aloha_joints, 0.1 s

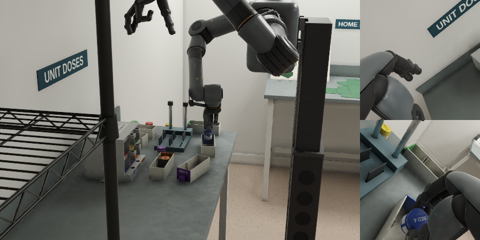R joints 70 26 -110 102 -117 93 3, 294 -106 84, -1 0 -100, 16 -99 0, 29, tips 16 22 123, 25 68 125, 6 67 124, -14 43 56. L joints -25 77 68 122 93 -98 16, 375 487 589, 0 0 -100, -100 0 0, 96, tips 17 13 122, 29 -106 123, 6 -107 125, -13 -40 67. Torso joints 884. Base. Camera 8 1807 771, 20 -93 -31, -98 -21 0
[-0.431, 1.336, 1.192, 2.132, 1.630, -1.705, 0.276, 1.00, 0.017, 0.013, 0.122, 0.029, -0.106, 0.123, 0.006, -0.107, 0.125, -0.013, -0.040, 0.067, 1.216, 0.453, -1.926, 1.785, -2.046, 1.619, 0.051, 0.30, 0.016, 0.022, 0.123, 0.025, 0.068, 0.125, 0.006, 0.067, 0.124, -0.014, 0.043, 0.056, 0.884, 0.000, 0.000, 0.000]

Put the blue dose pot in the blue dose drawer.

[-0.431, 1.336, 1.193, 2.133, 1.630, -1.706, 0.277, 1.00, 0.017, 0.013, 0.122, 0.029, -0.106, 0.123, 0.006, -0.107, 0.125, -0.013, -0.040, 0.067, 1.189, 0.429, -1.943, 1.734, -2.065, 1.597, 0.044, 0.15, 0.018, 0.033, 0.121, 0.024, 0.061, 0.123, 0.006, 0.064, 0.123, -0.013, 0.043, 0.056, 0.884, 0.000, 0.000, 0.000]
